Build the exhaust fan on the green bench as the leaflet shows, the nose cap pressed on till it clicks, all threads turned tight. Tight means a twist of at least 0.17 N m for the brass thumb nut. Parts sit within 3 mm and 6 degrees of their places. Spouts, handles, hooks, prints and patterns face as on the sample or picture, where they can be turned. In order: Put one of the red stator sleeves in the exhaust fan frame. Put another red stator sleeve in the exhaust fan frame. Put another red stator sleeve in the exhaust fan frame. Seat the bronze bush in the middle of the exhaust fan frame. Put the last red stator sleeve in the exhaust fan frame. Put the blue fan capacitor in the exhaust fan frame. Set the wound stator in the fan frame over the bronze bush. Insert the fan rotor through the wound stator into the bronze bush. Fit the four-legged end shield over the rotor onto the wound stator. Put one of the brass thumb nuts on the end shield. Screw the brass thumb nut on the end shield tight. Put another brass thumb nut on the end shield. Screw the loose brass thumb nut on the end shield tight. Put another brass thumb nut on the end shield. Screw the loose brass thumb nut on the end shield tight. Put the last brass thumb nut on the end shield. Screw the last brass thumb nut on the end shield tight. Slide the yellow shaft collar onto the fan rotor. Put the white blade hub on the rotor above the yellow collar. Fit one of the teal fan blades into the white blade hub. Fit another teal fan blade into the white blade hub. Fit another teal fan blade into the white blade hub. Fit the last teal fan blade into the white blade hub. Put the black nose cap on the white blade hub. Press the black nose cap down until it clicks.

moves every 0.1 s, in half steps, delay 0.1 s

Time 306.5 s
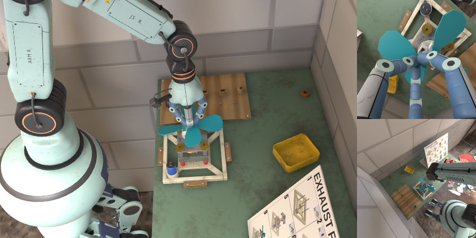C550 R485708425502599483491517598005t500495645i510504645m486506646e418590428

hold
R496506501499504496500
R494510502498506494500
R494506502500504496500
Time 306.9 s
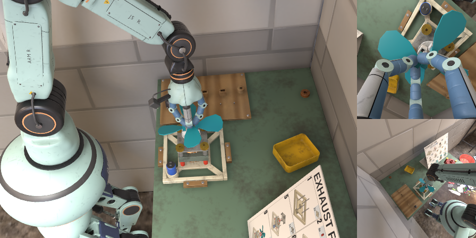C550 R484709425503598482494518598005t500495645i510504645m486506646e417590428

hold
hold
hold
R500502500
R502506499498498501500
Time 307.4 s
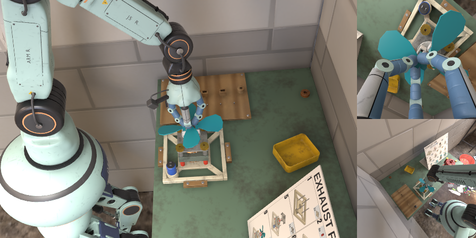C550 R484709426504598483495517598005t500495645i510504645m486506646e417590428

R502510499
R502510499500498500500
R500510500
R498510501
